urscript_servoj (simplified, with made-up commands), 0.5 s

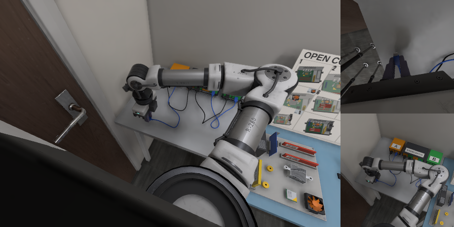R joints 22 96 -95 126 -88 83 -168, 539 252 38, 1 0 -100, 100 2 1, 14. Torso joints 554. Camera 238 27 572, 54 22 -81, 37 -93 0
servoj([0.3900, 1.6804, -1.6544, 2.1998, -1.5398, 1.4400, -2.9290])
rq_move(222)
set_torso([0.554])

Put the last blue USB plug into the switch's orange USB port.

servoj([0.5091, 1.7522, -1.5497, 2.1525, -1.4226, 1.4935, -2.7367])
rq_move(254)
